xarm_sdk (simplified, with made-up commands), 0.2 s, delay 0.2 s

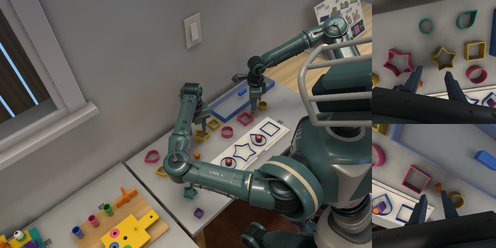R 448 -144 63, -1 1 -100, 67 -75 -1, 31. L 510 140 75, -1 -1 -100, -39 -92 1, 49. Base. Camera -140 649 963, 57 -40 -71, -66 -75 -10
right.set_servo_cartesian([447.6, -144.3, 62.9, -179.4, 0.2, 41.8])
right.set_gripper_position(237)
left.set_servo_cartesian([509.9, 139.7, 75.1, 179.4, 0.5, -23.2])
left.set_gripper_position(376)
base.move(0.0, 0.0, 0.0)

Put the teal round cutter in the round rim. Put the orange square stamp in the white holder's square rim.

right.set_servo_cartesian([456.5, -153.3, 58.4, -179.8, 0.1, 43.9])
left.set_servo_cartesian([591.2, 139.8, 62.3, 179.7, 0.1, -23.2])
base.move(-0.1, 0.0, 0.0)
